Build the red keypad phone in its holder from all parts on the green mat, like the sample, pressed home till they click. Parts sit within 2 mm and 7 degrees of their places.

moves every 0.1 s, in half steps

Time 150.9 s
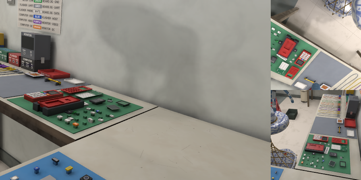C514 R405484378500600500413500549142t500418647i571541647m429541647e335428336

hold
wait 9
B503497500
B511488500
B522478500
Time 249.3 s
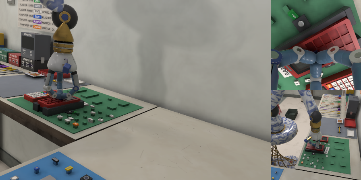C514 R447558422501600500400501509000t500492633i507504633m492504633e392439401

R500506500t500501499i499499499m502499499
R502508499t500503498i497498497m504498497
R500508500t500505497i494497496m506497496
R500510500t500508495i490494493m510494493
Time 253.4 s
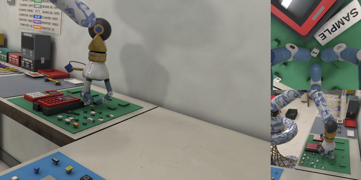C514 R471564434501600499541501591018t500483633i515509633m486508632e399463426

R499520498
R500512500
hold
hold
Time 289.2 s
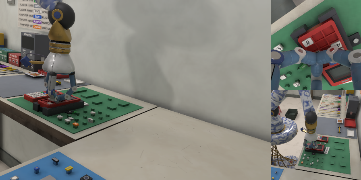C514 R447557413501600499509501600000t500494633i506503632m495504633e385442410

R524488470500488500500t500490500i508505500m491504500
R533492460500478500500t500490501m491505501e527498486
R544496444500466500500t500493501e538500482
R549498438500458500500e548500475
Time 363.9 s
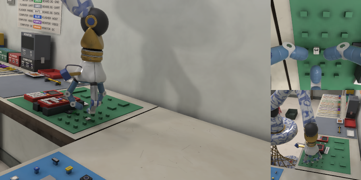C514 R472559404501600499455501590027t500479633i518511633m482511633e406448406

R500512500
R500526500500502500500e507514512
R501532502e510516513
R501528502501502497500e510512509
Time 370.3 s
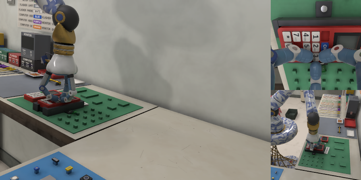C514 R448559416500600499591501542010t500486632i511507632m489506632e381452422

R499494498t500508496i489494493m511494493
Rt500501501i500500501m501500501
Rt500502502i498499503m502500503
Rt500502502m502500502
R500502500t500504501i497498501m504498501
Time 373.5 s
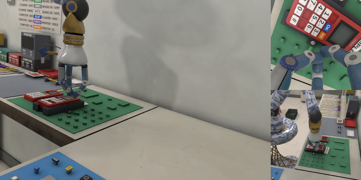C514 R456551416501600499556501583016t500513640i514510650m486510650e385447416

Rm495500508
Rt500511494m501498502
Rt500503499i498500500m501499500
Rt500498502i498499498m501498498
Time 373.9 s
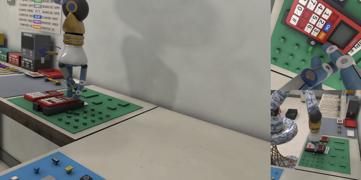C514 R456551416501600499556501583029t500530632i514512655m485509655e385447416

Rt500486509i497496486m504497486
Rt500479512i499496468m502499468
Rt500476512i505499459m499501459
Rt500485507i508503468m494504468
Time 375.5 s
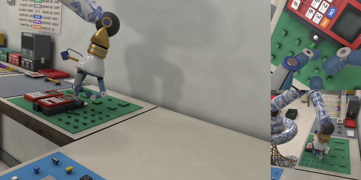C514 R463556416476596485552526581009t500500646i517510608m484510608e404463424

hold
R500498500500500500500
hold
R500500500
R500502500
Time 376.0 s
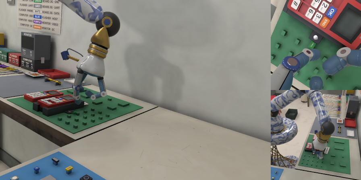C514 R463556416476596485552526581009t500500646i517510608m484510608e404463424

R500510500
R501518502e502514510
R501520502
R501518502
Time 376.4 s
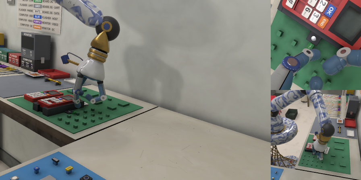C514 R463560416476596485552526581009t500500646i517510608m484510608e404465425

R502518499
R502516499
R499510498
R497506497
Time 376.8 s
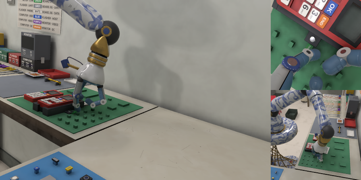C514 R463562416476596485552526581009t500500646i517510608m484510608e405466426

R496502495
R496500495
R495498493
R497498493
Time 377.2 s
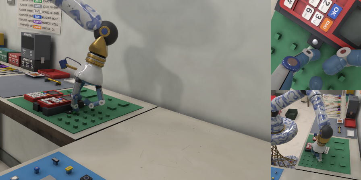C514 R462563415476596485552526581009t500500646i517510608m484510608e405466425

R497500493
R495500493
R495500493
R495498493
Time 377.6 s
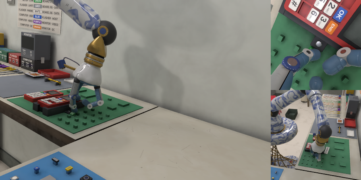C514 R461563413476596485552526581009t500500646i517510608m484510608e404465425

R495500493
R497500493
R499500494
R499498494
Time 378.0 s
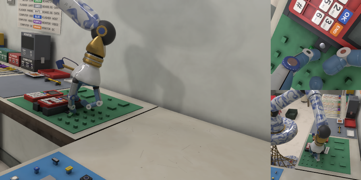C514 R461563412476596485552526581009t500500646i517510608m484510608e404464425

R501498497
R501494502
R502486506
R503476507
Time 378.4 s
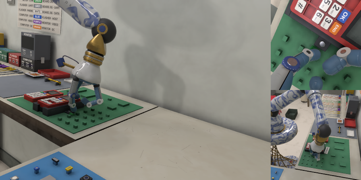C514 R461560412476596485552526581009t500500646i517510608m484510608e404463424

R504468509
R506466513
R504478509
hold
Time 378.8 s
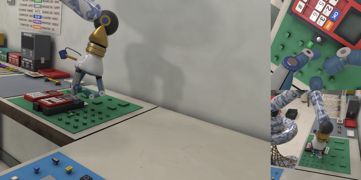C514 R462555414476596485552526581009t500500646i517510608m484510608e403461423

hold
hold
hold
hold
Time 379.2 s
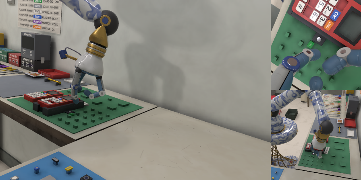C514 R462555414476596485552526581009t500500646i517510608m484510608e403461423

hold
hold
hold
hold
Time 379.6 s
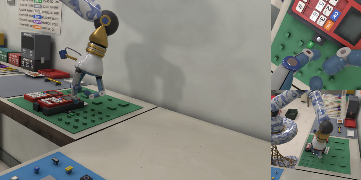C514 R462555414476596485552526581009t500500646i517510608m484510608e403461423

hold
hold
hold
hold
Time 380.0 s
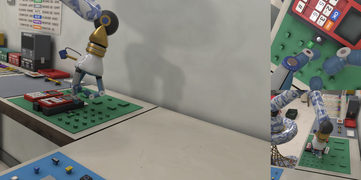C514 R462555414476596485552526581009t500500646i517510608m484510608e403461423

hold
R496494506e490502507
R489488515503500497500
R473488529511500489500
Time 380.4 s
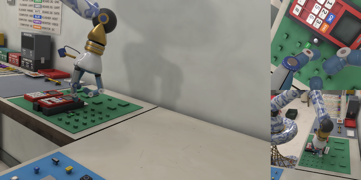C514 R460554417478597487553523582009t500500646i517510608m484510608e401461424

R462490538521500478500
R449492554536502463500
R439496565548504454500
R433500568549504453500e414414411
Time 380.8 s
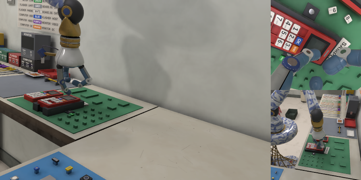C514 R449553430505599515555484582009t500500646i517510608m484510608e384445414

R436504564545504457500e446432405
R448508552530502470500e476456430
R460508539518502481500e492478462
R475510528e500494489
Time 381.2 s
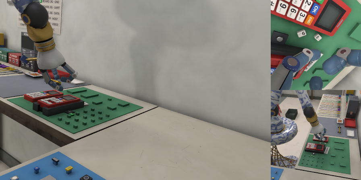C514 R440555441525591533551458575009t500500646i517510608m484510608e376435400

R486510517e501502502
R492506508
hold
R500500500
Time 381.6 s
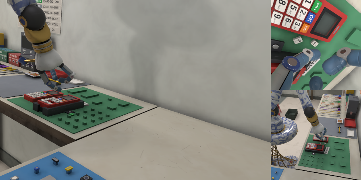C514 R438556442525591534551458575009t500500646i517510608m484510608e376435401

hold
hold
R500504500
R500510500
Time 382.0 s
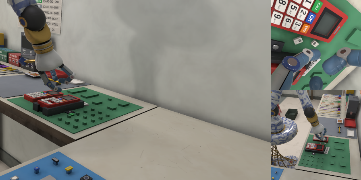C514 R438557442525591534551458575009t500500646i517510608m484510608e377436401

R500518500
R499522498
R499518498
R500512500501500502500
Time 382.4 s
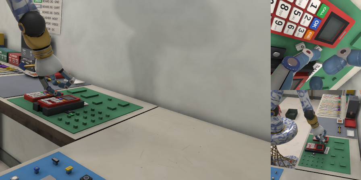C514 R438561442524591534551458575009t500500646i517510608m484510608e378437404

R500510500
R500512500
R500512500
hold
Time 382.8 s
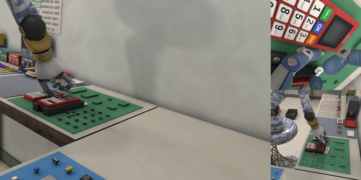C514 R438563442524591534551459575009t500500646i517510608m484510608e379439406

R502502504
R506500508
R509500511
R510500513
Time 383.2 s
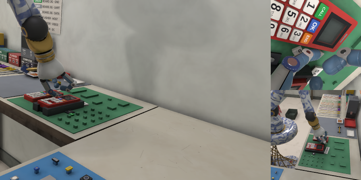C514 R440563444524591534552459575009t500500646i517510608m484510608e380440408

R512500517
R513500520
R515500520
R512500519
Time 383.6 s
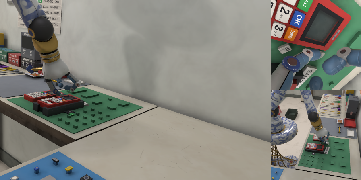C514 R443563448524591534552459575009t500500646i517510608m484510608e381442410

R513498520
R513498520
R514500518
R512500517
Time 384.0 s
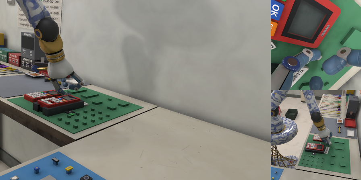C514 R445563452524591534552459575009t500500646i517510608m484510608e381444413

R511500515
R509498511
hold
R499494498
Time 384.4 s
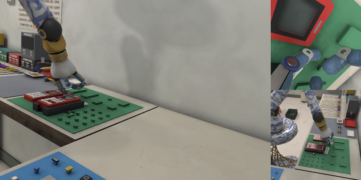C514 R447563454524591534551459575009t500500646i517510608m484510608e382445415

R496484495
R496478495
R497484497
hold
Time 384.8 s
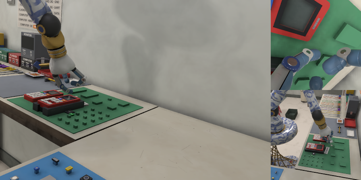C514 R446560453524591534551458575009t500500646i517510608m484510608e380443412

hold
hold
R498494494
R493486488
R483484475
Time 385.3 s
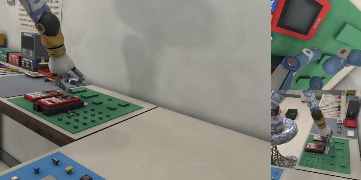C514 R445559452524591534551458575009t500500646i517510608m484510608e379441410

R473486462
R465488448
R461490439
R465494443e490474450
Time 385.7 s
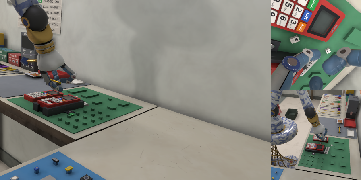C514 R438556441524591535551458575009t500500646i517510608m484510608e378435399

R470500456
R479504472
R490506481
hold
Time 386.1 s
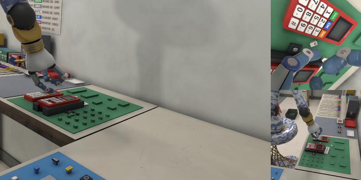C514 R434556434524591534551458575009t500500646i517510608m484510608e377432393

hold
hold
R499510498
R499520498
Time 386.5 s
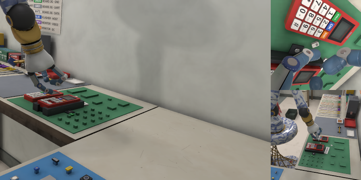C514 R433557434524591534552458575009t500500646i517510608m484510608e378433394

R499522498
R499520498
R499516498
R500514500
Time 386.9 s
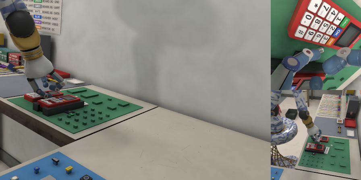C514 R433562434524591534552459575009t500500646i517510608m484510608e378435399

R501510502
R501506502
R504502505
R505500507
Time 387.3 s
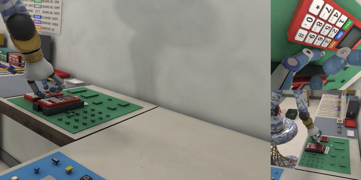C514 R434563434524591534552459575009t500500646i517510608m484510608e379436402

R508500509
R509500511
R511500515
R511500515
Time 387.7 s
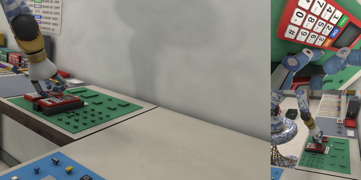C514 R435563437524591534552459575009t500500646i517510608m484510608e379437403

R511500515
R511498515
R511498515
R510498513
